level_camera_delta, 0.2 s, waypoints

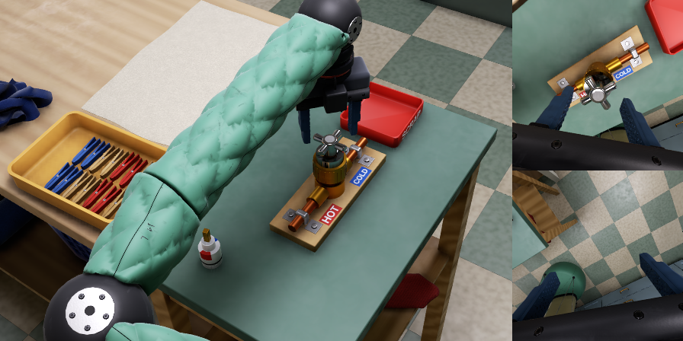R 530 648 1086, 0 100 0, 80 0 60, 110. L 55 786 806, 0 100 0, 98 0 18, 64. Base. Camera 943, -6 73 68, 100 8 0

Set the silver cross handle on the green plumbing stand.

R500500500 L500527499500501500500 B500500500
